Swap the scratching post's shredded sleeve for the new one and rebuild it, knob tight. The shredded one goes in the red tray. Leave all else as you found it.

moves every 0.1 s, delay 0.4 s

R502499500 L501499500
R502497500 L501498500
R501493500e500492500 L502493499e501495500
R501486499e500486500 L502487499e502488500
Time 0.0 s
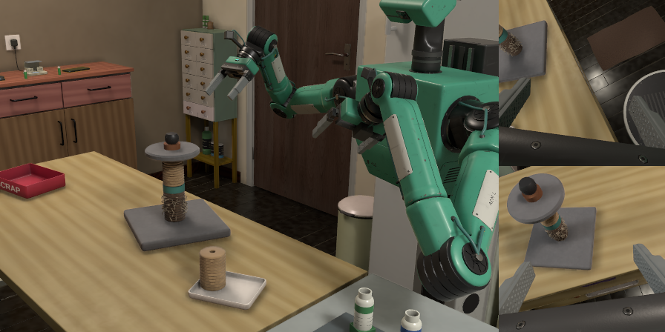C518 R478584669441567454442505582110e536608759 L551594577459567561591538519110e591623481

R502480499e500480500 L502481500e502482500
R502476500e500476500 L502477500e500478500
R501472500e499471501 L501472499e497474500
R501473500e498472501 L501473499e497475500
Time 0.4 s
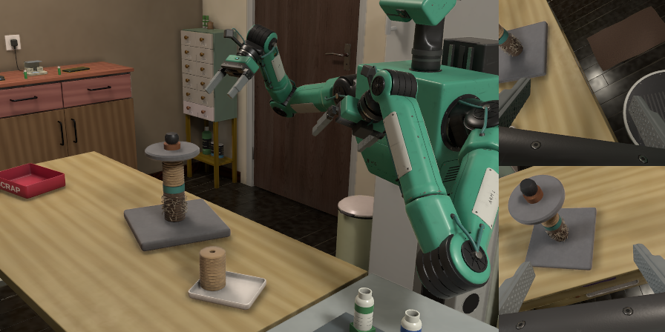C518 R478581669441567454442505582110e535605759 L551590577459568561591538519110e591620481

R502477499e499477500 L501478500e500479500
R502478499e500478500 L502478500e501480500
R502477500e500477500 L502477500e501479500
R502475500e500475501 L502476499e500478500
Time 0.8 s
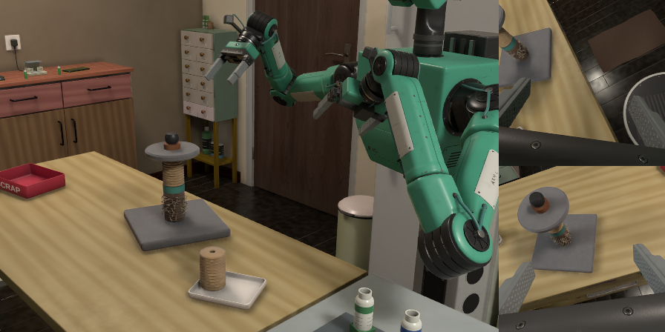C518 R478570669441567454442505582110e535594760 L551580577459568561591538519110e590610481

R502478500e500478500 L501479499e501480500
R501479499e500479500 L501480499e501481500
R501479499e500478500 L502479500e500480500
R502479500e500478500 L502479500e501481500
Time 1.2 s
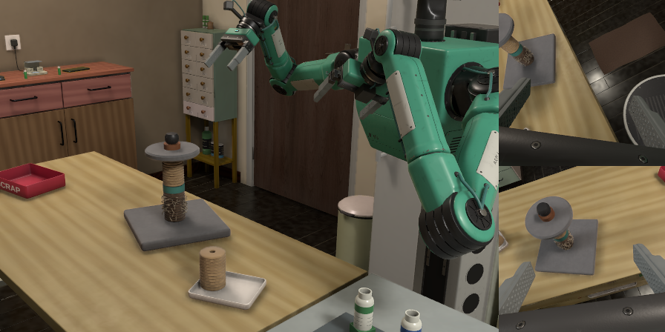C518 R478561669441567454442505582110e535585760 L551570577459568561591538519110e590600481

R502479500e500479500 L502479500e501481500
R502478499e500478500 L502479499e501480500
R502479499e500479500 L501480499e501481500
R502483499e501483500 L501483499e503484500
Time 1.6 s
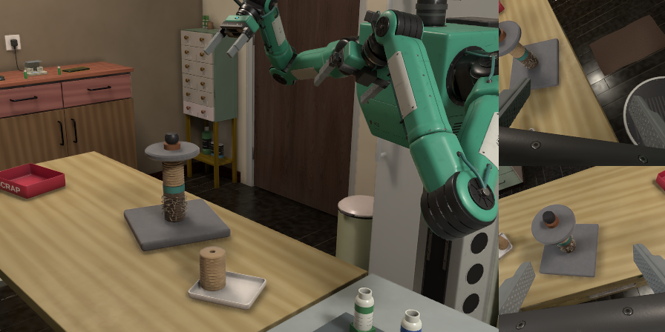C518 R478552669441567454442505582110e535576760 L551562577459568561591538519110e590591481

R501488500e502488499 L502489500e505490500
L502495500
hold
hold
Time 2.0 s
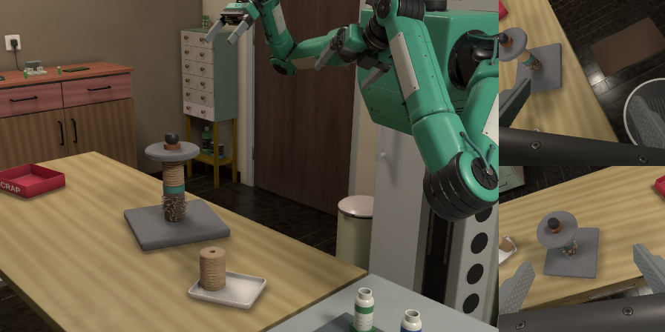C518 R478544669441567454442505582110e535568760 L551553577459568561591538519110e590583481

hold
hold
B500499500
B502493502
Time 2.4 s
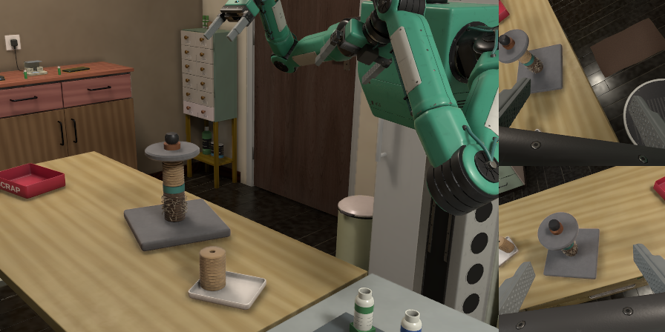C518 R478543669441567454442505582110e536567759 L551552577459568561591538519110e591582481

B505482506
B508470509
B511459512
B514451515
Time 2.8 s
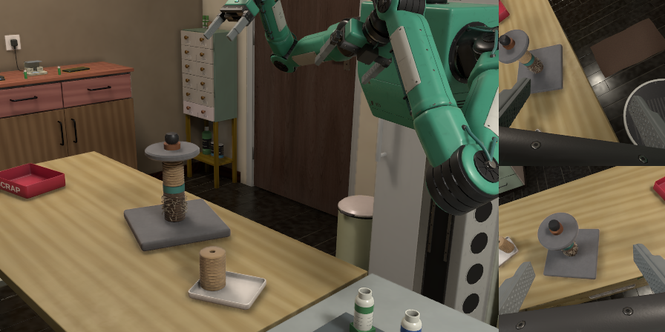C518 R478543669441567454442505581110e535567760 L551552577459567561591538519110e591582482

R500500503 B516444517
B517439518
B518438519
B518439519
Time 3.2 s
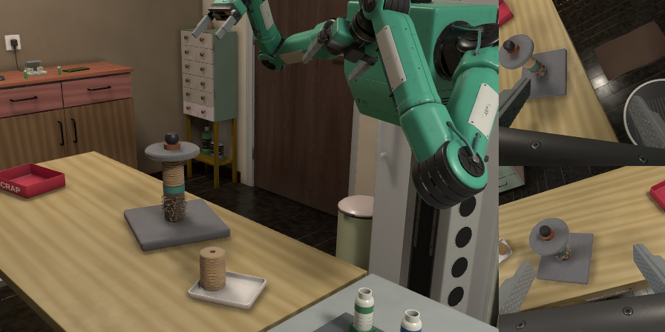C518 R464543676443567452439505579110e519567769 L541552587457567560590538522110e584582494

B517442518
B515447516
B513454514
B509464511
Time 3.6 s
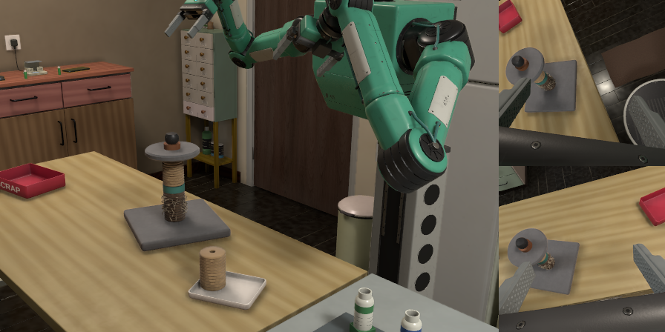C518 R443543688446567449435505576110e492567783 L524552603454568557589538527110e573582511

B506475507
B503487504
hold
hold
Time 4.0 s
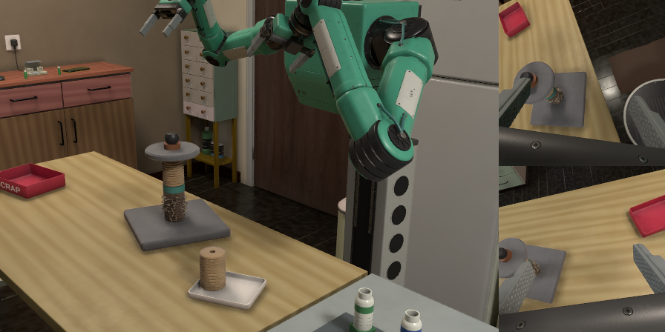C518 R426543695448567447432505573110e471567793 L511552614451568555587538531110e564582525

hold
hold
hold
hold
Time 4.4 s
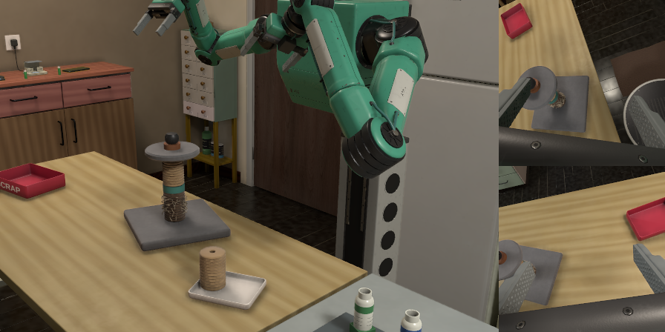C518 R424543696448567446431505572110e468566794 L510552615451567555587538531110e563582527

hold
hold
hold
R501500500499501499500
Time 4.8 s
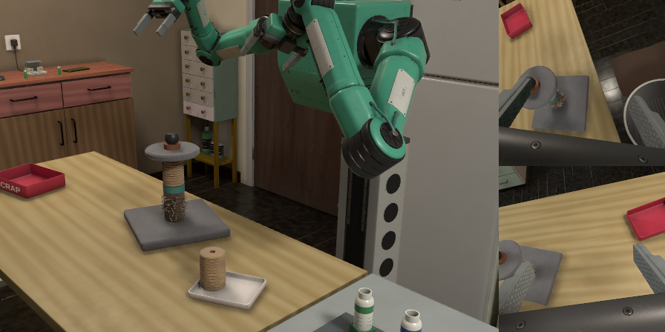C518 R424543697448567446431505573110e468567794 L509552616451568555587538531110e562582527

R499503500498502497500
R498506499497503494500e498505497
R498509498495505492500e497509494
R497513497494508489500e496512493
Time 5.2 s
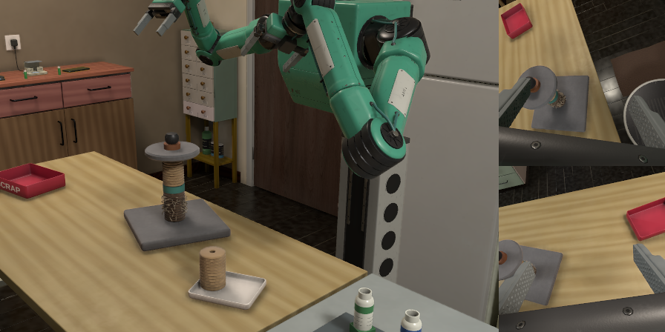C518 R424543696448567446432506573110e468567794 L509552616451568555587538531110e562582527

R496517495493510485500e495514491
R495519492492510483500e493517488
R495522488491511481500e492520485
R497525483491512478500e489520481
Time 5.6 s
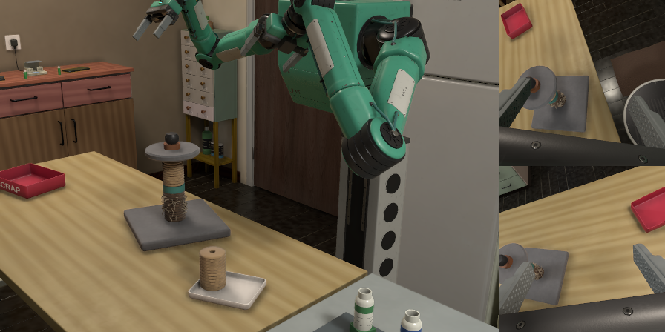C518 R422548696452569446439519577110e467571792 L509552616451568555587538531110e562582527

R498526479491513476500e487521477
R500527474493514475500e485522474
R503528468494514474500e483520469
R506528462496513474500e481519465
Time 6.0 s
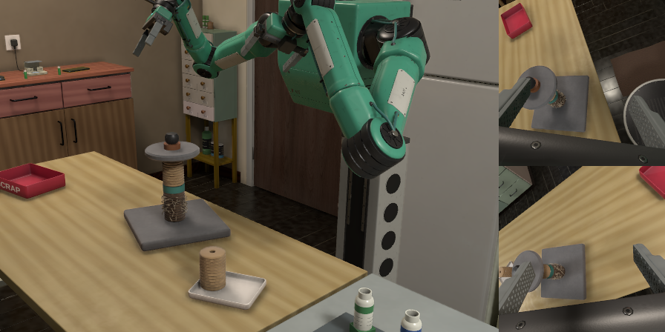C518 R419558691464574443462544581110e464580786 L509552616451568555587538531110e562582527

R509527457498513474500e479517461
R512524454501512474500e477513458
R516521451503512475500e477509455
R520519449506512477500e476504452
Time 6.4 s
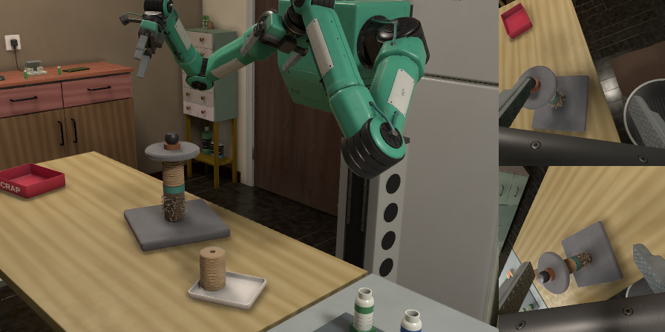C518 R419570677482579441499559581110e457589773 L509552616451568555587538531110e562582527

R523517449509512480500e477501451
R525515451511511483500e477495450
R526512454513511486500e478490451
R526510457515512489500e480486451
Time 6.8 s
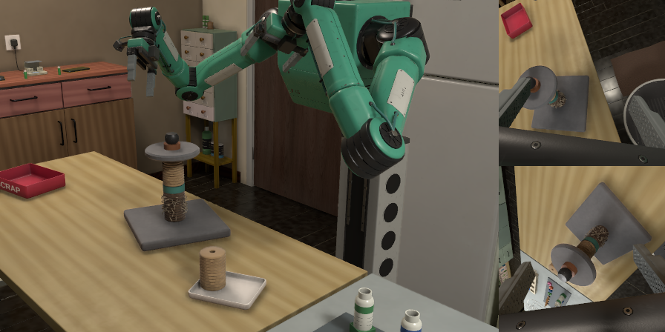C518 R425580656503584447535549580110e447593754 L509552616451568555587538531110e562582527

R525509461516512493500e482483452
R524508466515512496500e485481456
R522507471515512499500e487479459
R518505477514511501500e489478463
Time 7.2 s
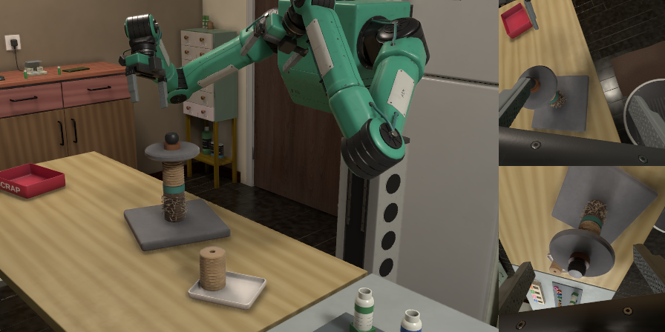C518 R436587636514592462557523579110e438589732 L509552616451568555587538531110e562582527

R515505481513511503500e491478467
R513504484511510504500e493478471
R510503488509509505500e495479476
R508502491508508505500e497484479
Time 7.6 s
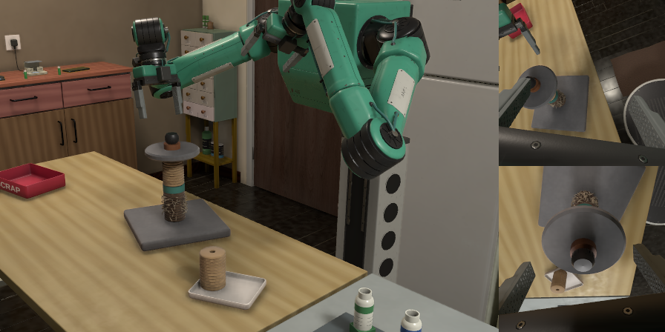C518 R444590623512598481571505571110e432580715 L509552616451568555587538531110e562582527

R505501494506507504500e498486483
R503500496504505503500e499490488
R503500498503503502500e500494490
hold
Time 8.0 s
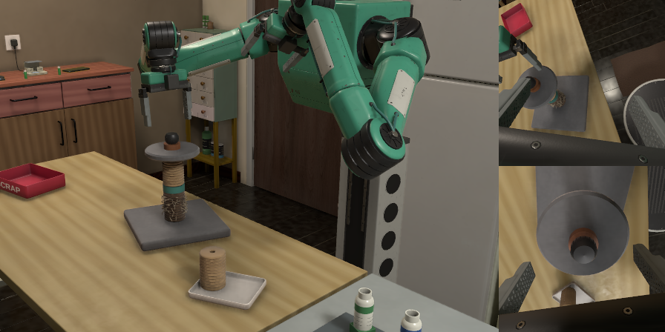C518 R449592616504600495580500560110e429571704 L509552616451567555587538531110e562582527

hold
hold
hold
hold
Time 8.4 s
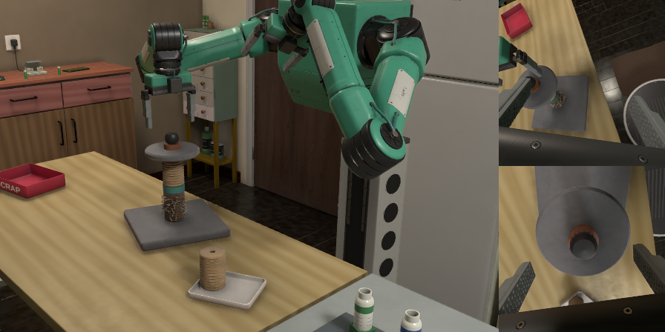C518 R450592615500600500583500556110e429568700 L509552615451567555587538531110e562582527

R501498502
hold
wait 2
R501505501500500501473e499498502
R502512502500500501460e499497503
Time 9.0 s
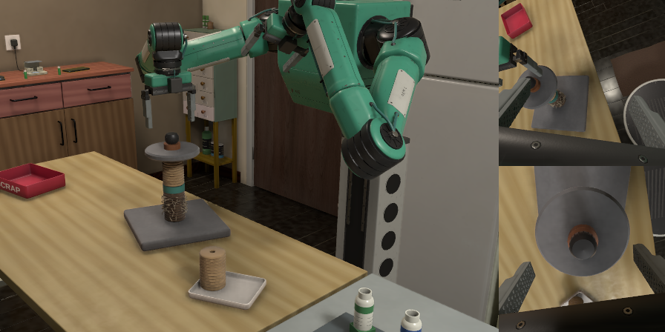C518 R450592615501600500583500556110e429568700 L509552616451567555587538531110e562582527

R501518502500500500460e498496507
R501521502500500500460e498496507
R501519502500500500477e499499505
R501514501
hold
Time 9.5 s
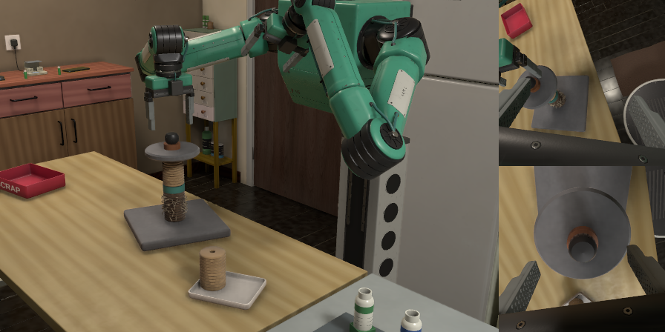C518 R450596615500600500583500556076e429567702 L509552615451567555587538531110e562582527

R501501501
hold
hold
R500499501500500500494
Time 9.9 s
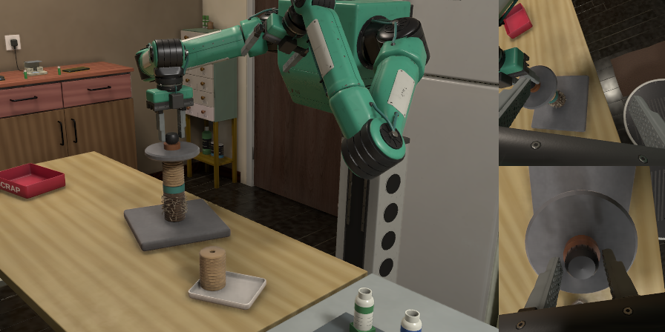C518 R450603616500600500583500556045e428567704 L509552616451567555587538531110e562582527

hold
R501499501500500500494
hold
R501499501500500500494
hold
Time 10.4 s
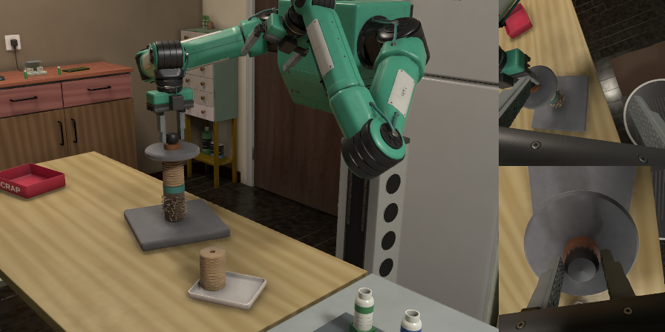C518 R450603616500600500583500556039e428567704 L509552616451567555587538531110e562582527

R501499501500500500494
hold
hold
R501499501499487500500
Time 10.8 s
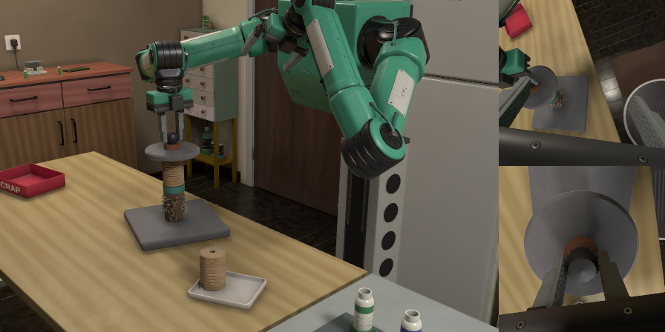C518 R450603616500600500583500556034e428567704 L509552616451567555587538531110e562582527

R501499501499472500500
R501499501499458500500
R501499501499449500500
R501499501499446499500
R501499501499445499500
R501499501499445499500
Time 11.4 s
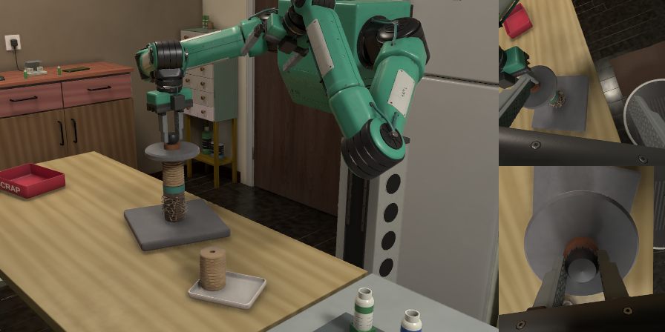C518 R450603616500600500565500576034e428566704 L509552615451567555587538531110e562582527

R501499501499445499500
R501499501499445499500
R501499501499445499500
R501499501500444498500
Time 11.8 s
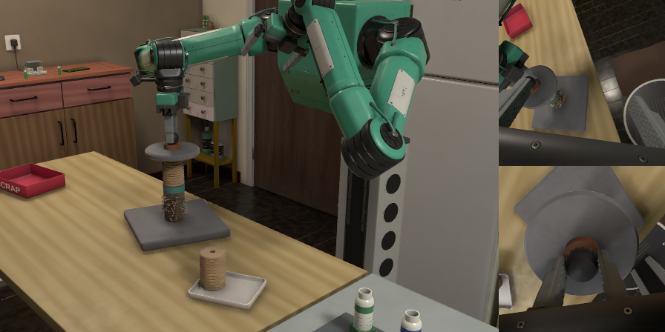C518 R450603616499600500490500600034e427563704 L509552615451567555587538531110e562582527

R501499501500444498500
R501499502500445498500
R501499502500446498500
R501499502500445498500
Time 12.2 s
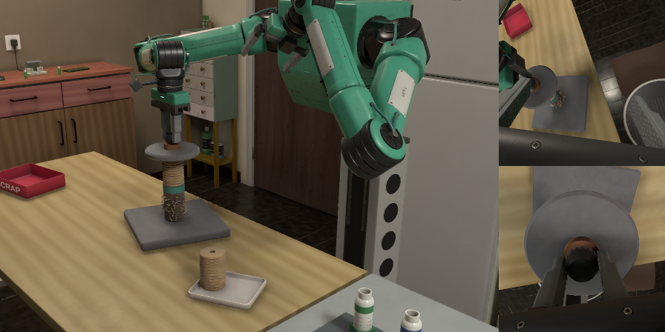C518 R450603616499600500421499561034e427560704 L509552615451567555587538531110e562582527

R501499502500445498500e499493500
R501499502500445498500
R500499502500445498500
R500499502501445498500
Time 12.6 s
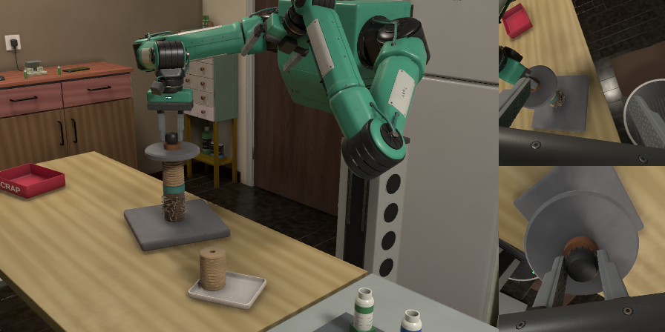C518 R450603616499600500401499484034e426558705 L509552615451567555587538531110e562582527

R500499502501445498500
R500499501501445498500
R500499501501445499500
R500499501501445499500
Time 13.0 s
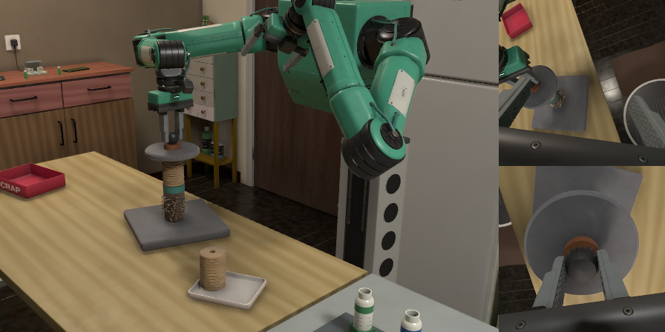C518 R450603616498600499445498417034e426556705 L510552615451567555587538531110e562582527

R500499501501445499500
R500499501501445499500
R500499501501446500500
R500498501501445500500
